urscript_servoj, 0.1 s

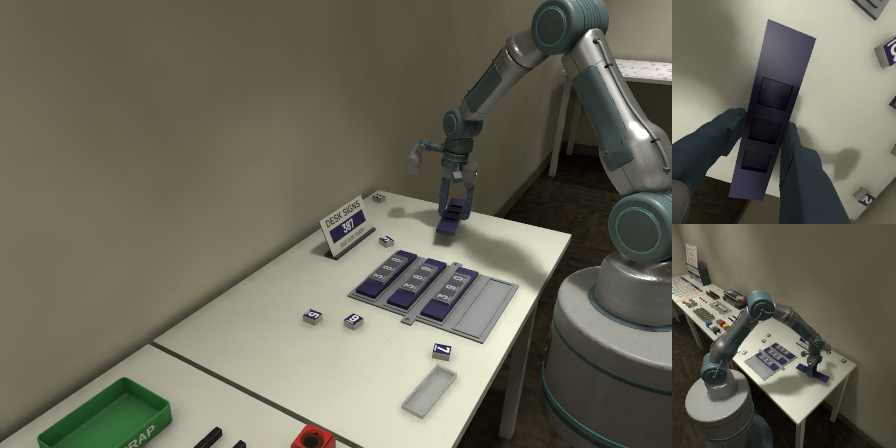R joints 25 35 104 7 36 44, 547 -220 54, 10 3 -99, 96 27 10, 47. Torso joints 75. Base. Camera -32 1035 678, 54 -72 -44, -80 -60 -1
servoj([0.4341, 0.6102, 1.8206, 0.1180, 0.6340, 0.7716])
rq_move(122)
set_torso([0.075])
set_base([0.000, 0.000, 0.0000])

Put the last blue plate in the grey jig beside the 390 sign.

servoj([0.4333, 0.5761, 1.8062, 0.1097, 0.6856, 0.7827])
rq_move(145)
